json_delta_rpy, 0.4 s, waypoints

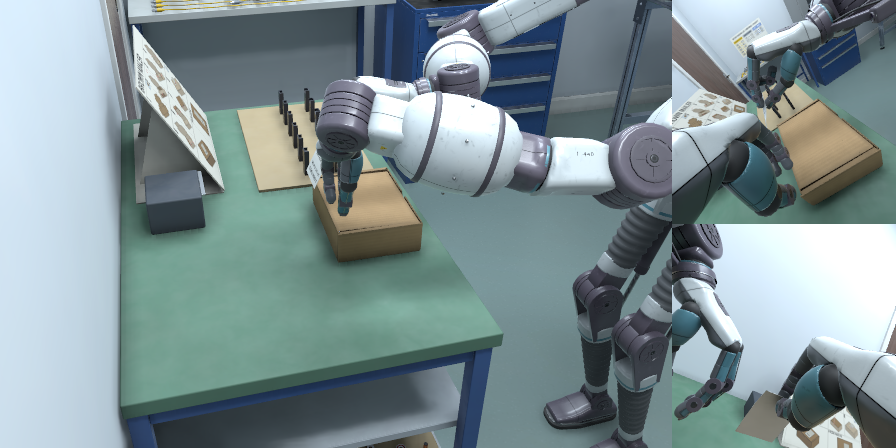R 790 -57 1079, 71 -7 -70, 68 -18 71, 0, tips 22 51 151, 25 66 153, 9 56 79. L 824 85 1019, 0 -3 -100, 3 100 -3, 22, tips 22 -37 153, 33 -79 155, 9 -79 154. Base. Camera 1107 1102 1656, -22 -81 -55, -96 26 0

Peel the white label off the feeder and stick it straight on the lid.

{"right": {"position": {"x": -47.6, "y": 32.4, "z": -30.6}, "rotation": {"roll": 0.2, "pitch": -0.5, "yaw": -1.5}, "thumb": {"thumb_x": 2.8, "thumb_y": 10.1, "thumb_z": -3.2}, "index": {"index_x": 1.8, "index_y": -11.6, "index_z": -4.7}, "middle": {"middle_x": 0.0, "middle_y": 0.0, "middle_z": 0.6}}, "left": {"position": {"x": -0.4, "y": 0.0, "z": -1.2}, "thumb": {"thumb_x": 0.2, "thumb_y": -0.1, "thumb_z": 0.2}, "index": {"index_x": -0.1, "index_y": -0.4, "index_z": 0.2}, "middle": {"middle_x": 0.0, "middle_y": -0.2, "middle_z": 0.1}}, "base": {"forward": -0.1, "left": 0.0, "turn_left": 0.0}}
